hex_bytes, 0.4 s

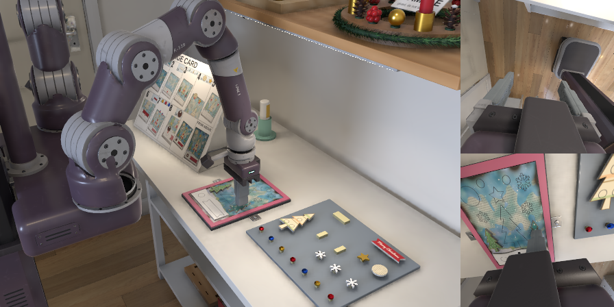R 12 680 986, 0 100 0, 50 0 -87, 0. L -519 594 1325, 0 100 -1, 49 -1 -87, 94. Base. Camera 1495, -1 48 88, 100 3 0

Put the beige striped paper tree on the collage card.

9B2AFF75C80080080089B800800800800800800000800800800
